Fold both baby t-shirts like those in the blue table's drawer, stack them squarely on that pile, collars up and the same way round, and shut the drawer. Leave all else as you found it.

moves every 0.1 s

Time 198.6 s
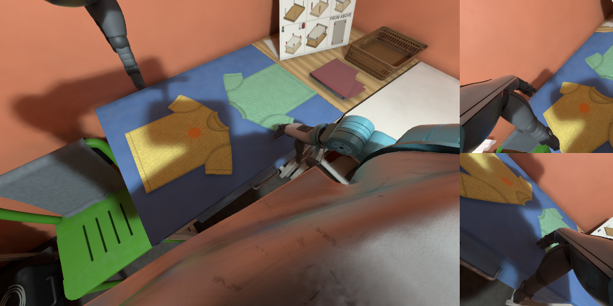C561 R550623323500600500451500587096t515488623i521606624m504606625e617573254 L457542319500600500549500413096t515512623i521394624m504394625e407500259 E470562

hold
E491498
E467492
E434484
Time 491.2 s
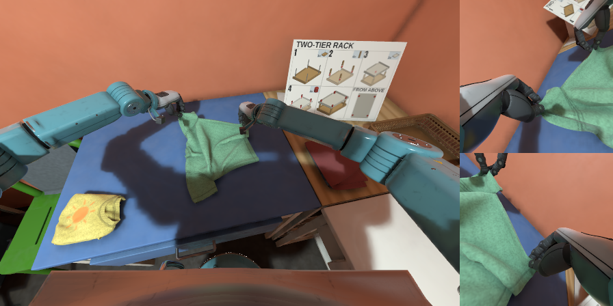C554 R514621375492597522468477592000t515544622i522553625m505552624e582568295 L451611376511597522458524413000t519453621i521442626m504452622e392558286 E500555

R496516514503502501500 L497542514503497499500
R497515513502502501500e486505502 L497539513502497499500
R499509509e491502502 L498525508
R500503503501501500500e497500501 L499509503
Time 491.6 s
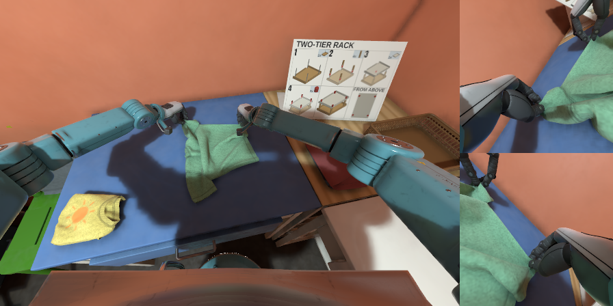C554 R513626379492597524470475592000t515544622i522553625m505552624e577570296 L451623380511596524460527412000t519453621i521442626m504452622e398566287 E500555

L500500500501500500500
hold
hold
hold
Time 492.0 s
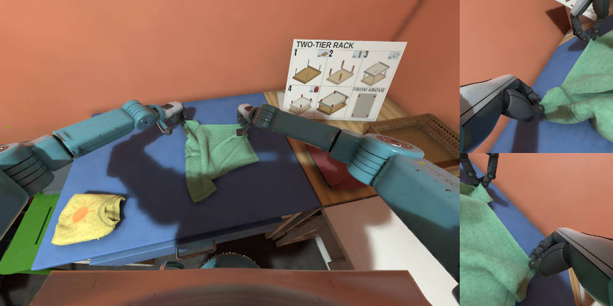C554 R513626379492597524471474592000t515544622i522553625m505552624e577570296 L451624380511596525460527412000t519453621i521442626m504452622e399566287 E500555

R499499500500497500500 L500500501t500479489i498523490m501504498
R499498500499494499500 Lt499491496i499515494m500499500
R500498500499493499500 Lt497510502i499500498m500488502
R500498500498493499500 L500501500t496510503i498501499m500491503
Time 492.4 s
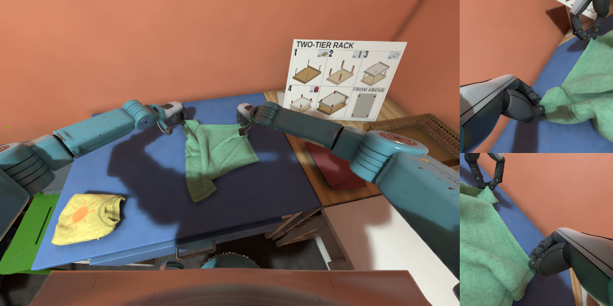C554 R513625379491597522463476590000t515544622i522553625m505552624e577568297 L451624380511596525460527412000t518457622i522442625m504446624e399566288 E500555

R500498500498493500500 Lt495517503i499495499m500486503
R500497499498492500500 L500500499t497510502i500497500m500494501
R501497497499490500500 L500492498498499501500t499510500i500493500m500492500
R501495497499488500500 L501483497497498501500t500507500i500493501m500493500e495488503
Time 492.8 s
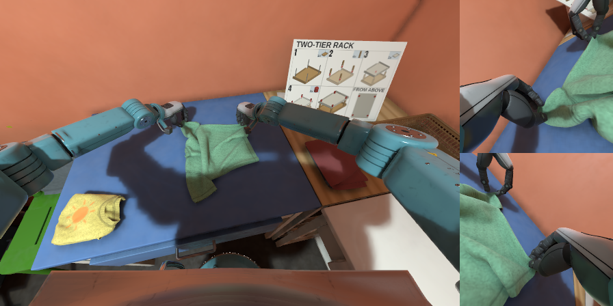C554 R513624378489598519452478585000t515544622i522553625m505552624e579565298 L451622380511597524461526412020t515471625i521436625m504435625e398566287 E500555

R501496496499486500500 L501478497496498502500e495485504
R501495496499486499500 L501479497495499502500
R502495496499486499500 L501480497495499502500
R501495496499487500500 L504481495495498502500i500499500
